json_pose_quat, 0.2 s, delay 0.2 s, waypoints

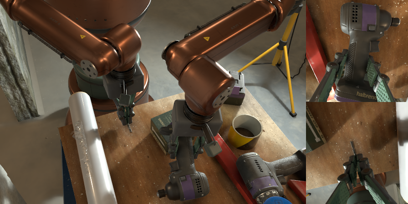R 407 310 29, 0 0 -100, 71 -71 0, 3. L 476 508 77, -8 -9 -99, 43 -90 5, 42. Camera 896 587 731, -62 -25 -75, -39 92 2
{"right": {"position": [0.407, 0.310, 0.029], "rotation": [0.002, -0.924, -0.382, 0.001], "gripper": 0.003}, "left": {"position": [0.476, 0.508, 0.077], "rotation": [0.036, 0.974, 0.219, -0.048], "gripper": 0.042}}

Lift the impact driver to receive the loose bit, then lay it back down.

{"right": {"position": [0.428, 0.286, 0.119], "rotation": [0.049, -0.902, -0.425, -0.065], "gripper": 0.000}, "left": {"position": [0.493, 0.493, 0.177], "rotation": [0.008, 0.996, 0.089, -0.026], "gripper": 0.033}}
